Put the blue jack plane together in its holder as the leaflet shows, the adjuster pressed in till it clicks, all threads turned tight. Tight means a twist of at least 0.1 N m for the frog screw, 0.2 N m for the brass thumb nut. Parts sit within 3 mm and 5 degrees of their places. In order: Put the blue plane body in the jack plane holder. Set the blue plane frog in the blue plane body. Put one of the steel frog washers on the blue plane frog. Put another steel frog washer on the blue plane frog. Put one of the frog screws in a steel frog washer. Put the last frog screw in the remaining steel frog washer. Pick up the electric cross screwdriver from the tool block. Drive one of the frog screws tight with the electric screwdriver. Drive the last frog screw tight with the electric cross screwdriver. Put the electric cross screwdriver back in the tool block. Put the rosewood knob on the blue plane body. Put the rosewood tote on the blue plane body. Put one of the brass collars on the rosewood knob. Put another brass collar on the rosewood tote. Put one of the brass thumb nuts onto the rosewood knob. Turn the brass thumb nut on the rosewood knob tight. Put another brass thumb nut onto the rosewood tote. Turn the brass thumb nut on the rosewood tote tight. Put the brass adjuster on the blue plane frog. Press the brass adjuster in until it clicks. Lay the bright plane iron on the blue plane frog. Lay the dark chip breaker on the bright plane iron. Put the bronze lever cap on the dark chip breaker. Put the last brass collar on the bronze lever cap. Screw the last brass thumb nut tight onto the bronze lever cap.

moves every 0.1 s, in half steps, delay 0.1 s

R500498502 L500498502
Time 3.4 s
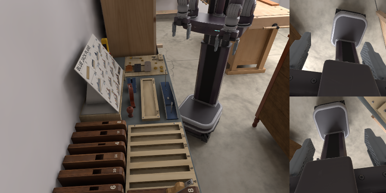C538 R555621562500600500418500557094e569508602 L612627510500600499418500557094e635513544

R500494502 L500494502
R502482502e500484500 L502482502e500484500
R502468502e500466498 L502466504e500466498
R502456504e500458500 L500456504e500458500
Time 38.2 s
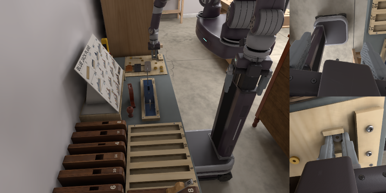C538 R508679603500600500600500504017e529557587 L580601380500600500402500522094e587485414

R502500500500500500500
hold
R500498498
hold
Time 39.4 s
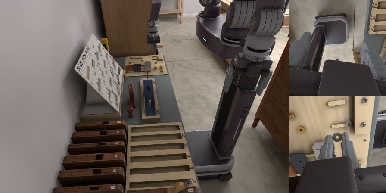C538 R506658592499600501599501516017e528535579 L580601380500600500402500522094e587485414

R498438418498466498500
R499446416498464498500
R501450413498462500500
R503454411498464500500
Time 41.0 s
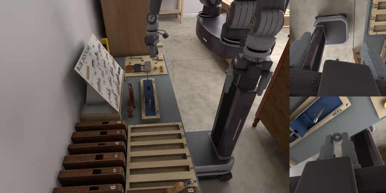C538 R504633511500599490535509593017e531511527 L580601379500600500402500522094e587485415

R479530410488464503500
R475544416488466505500
R472558426489470507500
R474570442489476507500
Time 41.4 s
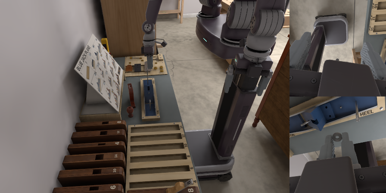C538 R499643490501598483507517598017e527525514 L580601379500600500402500522094e587485415

R478580458490480505500
R487584475492486505500
R493578489
R498562496496498502500
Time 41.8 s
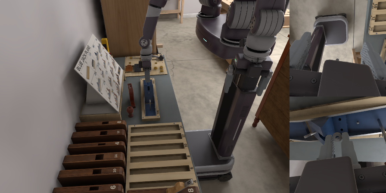C538 R495662483501598478496522598017e523543510 L580601379500600500402500522094e587485415

R500542500
R500522502
hold
hold
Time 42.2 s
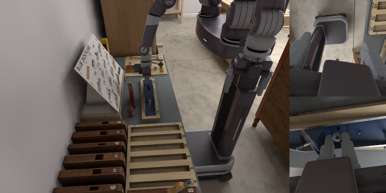C538 R495668483501597477496523597017e523549510 L580601379500600500402500522094e587485415

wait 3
R502498504
R503498506
hold
hold
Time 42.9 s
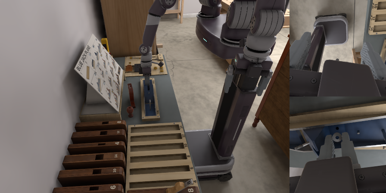C538 R495668483501597477496523597017e523549511 L580601379500600500402500522094e587485414

hold
R502502500
R500506500
R500508500
R500508500
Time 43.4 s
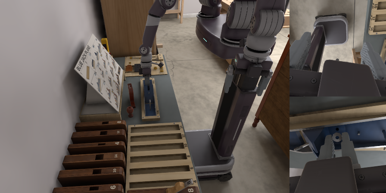C538 R495669483501597477496523597017e523551511 L580601379500600500402500522094e587485414

R502508500
R502510502
R500510500
R500508500
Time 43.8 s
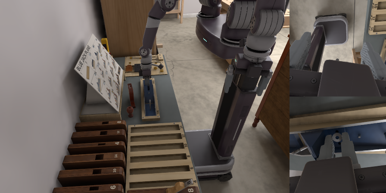C538 R495671483501597477496523597017e523552510 L580601379500600500402500522094e587485415

R500508500
R500508498
R500508498
R500506500
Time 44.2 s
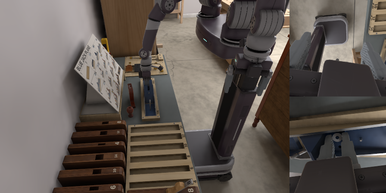C538 R495674482501597477496523597017e522555510 L580601379500600500402500522094e587485414

hold
R502502502
hold
R502498502
hold
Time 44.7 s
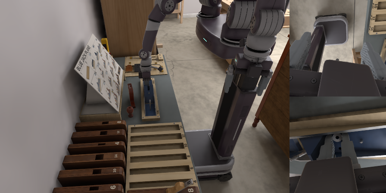C538 R495674482501597477496523597017e522556510 L580601379500600500402500522094e587485414

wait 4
R502498502
hold
hold
R502498502500500500510
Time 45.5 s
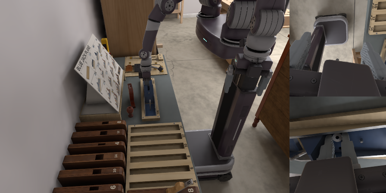C538 R495674482501597477496523597017e522556510 L580601379500600500402500522094e587485414

R502498502500500500503
R502486504
R501468506
R501452512
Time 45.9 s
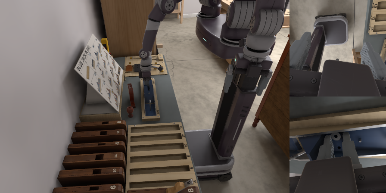C538 R495673482501597477496523597020e522555510 L580601380500600500402500522094e587485414

R502442516
R504434518502500500500
R502428520
R503420526502500500500
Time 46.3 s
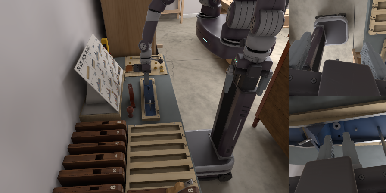C538 R494661485500597478496522597020e523543512 L580601379500600500402500522094e587485414

R504410536506500499500
R507408546508498499500
R508410554510498499500
R511418565510500499500
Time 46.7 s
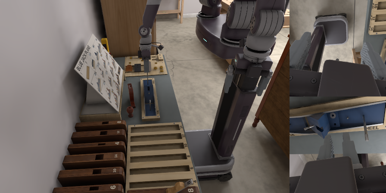C538 R495642492500598481495519598020e527525517 L580601379500600500402500522094e587485414

R512428577510500499500
R511442587512500499500
R512460595512500497500
R513480603510500499500
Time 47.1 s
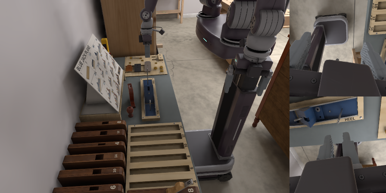C538 R497625510499599489495511599020e533508528 L580601379500600500402500522094e587485414

R513498607510500499500
R513516605512500499500
R512530601512500499500
R512542597510500501500
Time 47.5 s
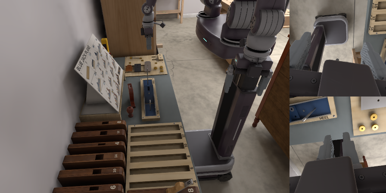C538 R499625531500600495495505600020e534507537 L580601379500600500402500522094e587485414

R512550593508500501500
R513556591
R513560585
R513564583
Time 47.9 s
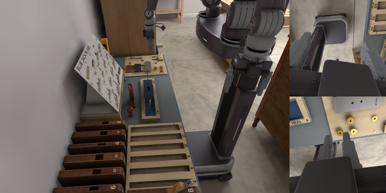C538 R501636551500600499495501600020e530515549 L580601379500600500402500522094e587485414

R514566581
R514568579
R514568575
R516568575
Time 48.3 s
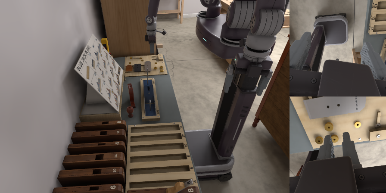C538 R504653571500600499495501600020e526531565 L580601380500600500402500522094e587485414

R518568577
R518562577
R516554573
R515540563
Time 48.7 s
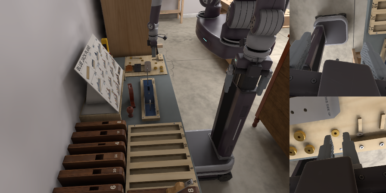C538 R507666585500600499495501600020e527542575 L580601380500600500402500522094e587485414

R511524549
R507510531
R503502512
R502500502
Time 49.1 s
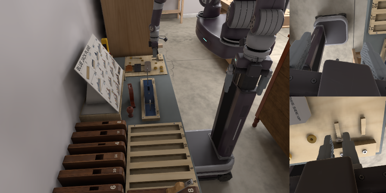C538 R509672597500600499495501600020e530549582 L580601380500600500402500522094e587485414

hold
hold
hold
hold
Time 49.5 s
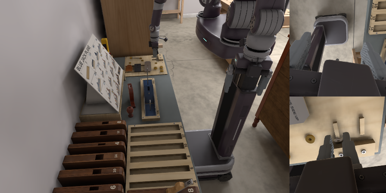C538 R509672597500600500495500600020e530550582 L580601380500600500402500522094e587485414

R502498498
hold
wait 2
R502502500500500500507
R504506500
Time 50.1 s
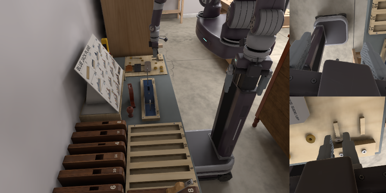C538 R509672596500600500495500600020e530550582 L580601380500600500402500522094e587485414

R506506499
R508508499
R508508499
R506508499
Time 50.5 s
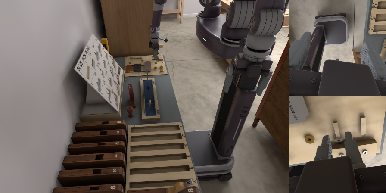C538 R510674596500600500495500600027e530551583 L580601380500600500402500522094e587485414

R502508500
R500510500
R502510500
R502508498
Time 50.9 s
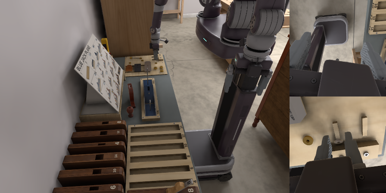C538 R510676596500600500495500600027e530553583 L580601380500600500402500522094e587485414

R502506500
R500506500
R500504500
R502502500
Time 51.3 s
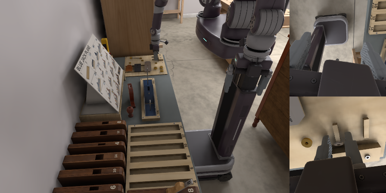C538 R510678596500600500495500600027e530555583 L580601380500600500402500522094e587485414

hold
hold
R502498500500500500496
hold
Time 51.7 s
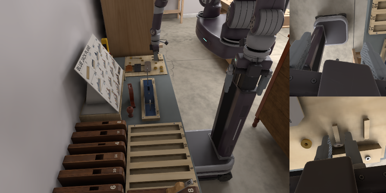C538 R510679596500600500495500600026e530555583 L580601380500600500402500522094e587485414

R502498500500500500496
hold
R500498498500500500496
hold
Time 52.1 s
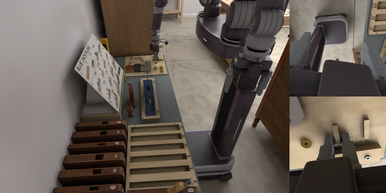C538 R511679596500600500495500600019e530555583 L580601380500600500402500522094e587485414

R502498500500500500496
hold
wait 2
R502482500
R502464498
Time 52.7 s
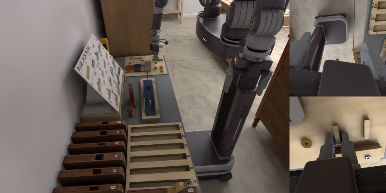C538 R511678596500600500495500600017e530555583 L580601380500600500402500522094e587485414

R501458488
R501460474500498500500
R505452455500492500500
R508446437500484500500
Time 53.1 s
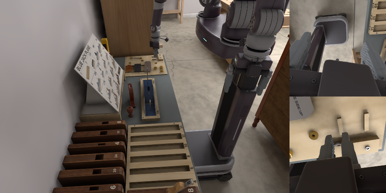C538 R511669592500600501494499600017e530543579 L580601380500600500402500522094e587485414

R508444425500476498500
R510446419498468498500
R510452419498464500500
R510458421498464500500
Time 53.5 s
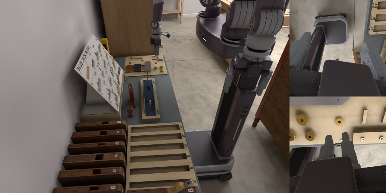C538 R512658578500600501477499597017e529533570 L580601380500600500402500522094e587485414

R510462421498462498500
R510464419498462498500
R508468419500464500500
R507470417500462500500
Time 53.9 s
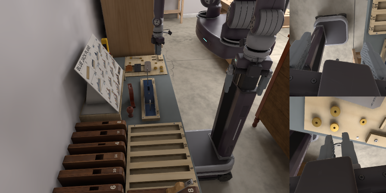C538 R514649560500600501451499587017e529524556 L580601380500600500402500522094e587485414

R505476415496462498500
R503480413494464499500
R501484413492464499500
R495486414490462501500
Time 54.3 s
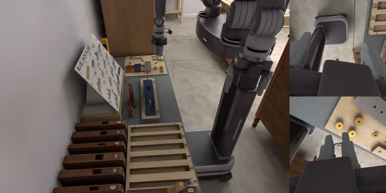C538 R516643538500600499426501568017e531518538 L580601379500600500402500522094e587485415

R493490412488464501500
R491494410488464501500
R485500411488464503500
R481506413488464503500
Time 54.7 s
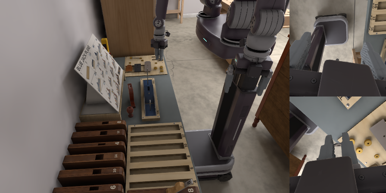C538 R515642521500600493412503548017e535518530 L580601379500600500402500522094e587485415

R477512416488464503500
R475518418488464505500
R471524419488464505500
R468532423488466505500
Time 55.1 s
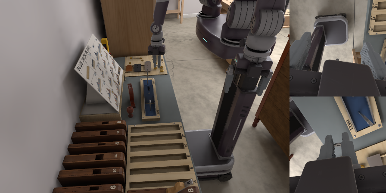C538 R509646500501599486402503518017e535527518 L580601379500600500402500522094e587485415

R462546427489470507500
R461558434488476505500
R467562453490486505500
R479560474494492505500
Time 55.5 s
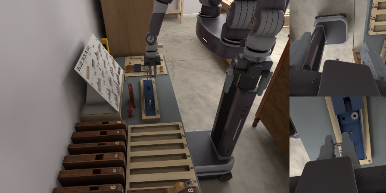C538 R503655485502598480400502499017e532538513 L580601379500600500402500522094e587485415

R491552489
R498540498
R500522502
hold
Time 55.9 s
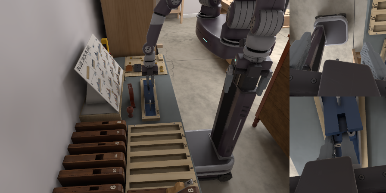C538 R500668482501598478400500495017e530551511 L580601379500600500402500522094e587485415

hold
hold
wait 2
R502500504
hold
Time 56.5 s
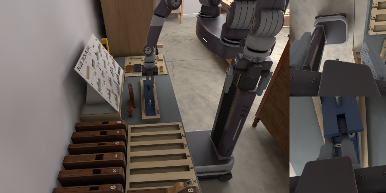C538 R500668482501598478400500495017e530551511 L580601379500600500402500522094e587485415

R500498504
hold
hold
R502484504500504498500
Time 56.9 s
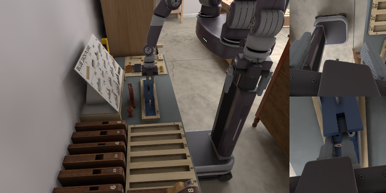C538 R500668482501598478400500495017e530551511 L580601379500600500402500522094e587485414

R503472506500510498500
R501472506500520496500
R498474504499528494500
R498478504501534492500
